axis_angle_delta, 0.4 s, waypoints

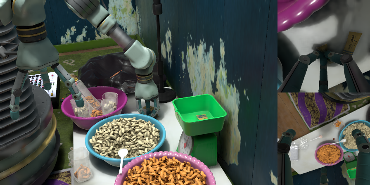R 444 85 428, 0 0 -100, 0 100 0, 142, tips 0 -82 147, 71 41 147, -71 41 147. L 307 538 116, 1 2 -100, -73 69 1, 0, tips 0 11 147, 6 -4 148, -5 -4 146. Camera 1097 -217 777, -66 60 -46, 70 71 -8

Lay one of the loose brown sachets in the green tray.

right position: 0.0 0.0 0.0; rotation: 0.55 -0.83 -0.14 0.1
left position: 0.0 0.0 1.8; thumb: 0.0 -1.0 -0.5; index: -1.2 0.7 -0.7; middle: 0.8 0.6 -0.6
